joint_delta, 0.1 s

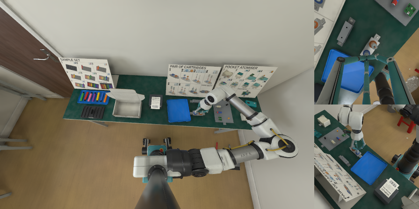R joints -20 103 28 117 -81 84 34, 417 -363 79, 0 0 -100, -100 3 0, 3, tips 0 -7 199, 7 3 199, -8 4 199. Torso joints 243. Base. Camera 153 -11 940, 36 0 -93, -2 -100 -1

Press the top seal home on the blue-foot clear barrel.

R515502506498512517498507t500494500i505503500m496503500 B500500500
